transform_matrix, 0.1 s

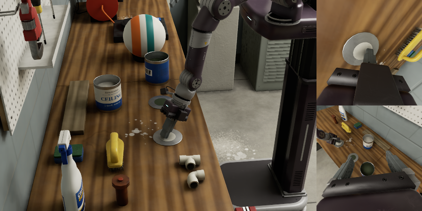R 490 -71 1232, 62 54 -57, 75 -62 23, 94. L 529 403 879, 44 21 -87, 79 37 49, 0. Camera 643 1696 1795, -6 -85 -52, -100 8 -2
right matrix: 0.233 0.751 0.618 0.490 0.571 -0.620 0.538 -0.071 0.787 0.227 -0.573 1.232; gripper: 0.094
left matrix: -0.426 0.788 0.445 0.529 0.905 0.370 0.210 0.403 0.001 0.492 -0.871 0.879; gripper: 0.000

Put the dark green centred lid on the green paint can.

right matrix: 0.232 0.751 0.618 0.490 0.570 -0.620 0.539 -0.071 0.788 0.227 -0.572 1.232
left matrix: -0.414 0.787 0.456 0.505 0.910 0.358 0.208 0.402 0.000 0.502 -0.865 0.876
